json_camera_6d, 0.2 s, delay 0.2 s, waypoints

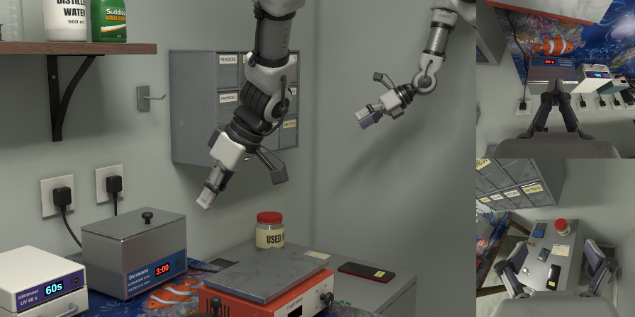R 362 -109 1655, -83 51 21, 34 18 92, 96. L -56 75 988, -47 82 33, -48 7 -88, 0. Camera 447, 0 -98 -19
{"right": {"position": [0.362, -0.109, 1.655], "rotation": [-0.439, -0.839, 0.322, 0.340, 0.177, 0.924], "gripper": 0.096}, "left": {"position": [-0.056, 0.075, 0.988], "rotation": [0.742, 0.569, -0.355, -0.476, 0.075, -0.876], "gripper": 0.000}}

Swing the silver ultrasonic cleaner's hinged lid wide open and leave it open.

{"right": {"position": [0.362, -0.109, 1.654], "rotation": [-0.437, -0.840, 0.321, 0.338, 0.178, 0.924], "gripper": 0.096}, "left": {"position": [-0.118, 0.133, 1.023], "rotation": [0.694, 0.620, -0.366, -0.563, 0.151, -0.812], "gripper": 0.000}}
